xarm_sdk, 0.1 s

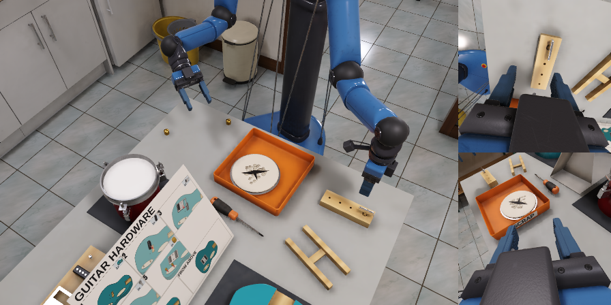R 545 60 177, 26 85 -45, 96 -29 0, 60. L 403 636 137, 1 0 -100, 98 22 1, 60. Base. Camera 1124 834 1100, -42 -46 -78, -71 70 -3
right.set_servo_cartesian([545.3, 59.6, 176.7, -179.8, -63.1, 73.1])
right.set_gripper_position(546)
left.set_servo_cartesian([403.2, 635.9, 137.4, 179.7, 0.2, 102.4])
left.set_gripper_position(539)
base.move(0.0, 0.0, 0.0)

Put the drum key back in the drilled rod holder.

finish()
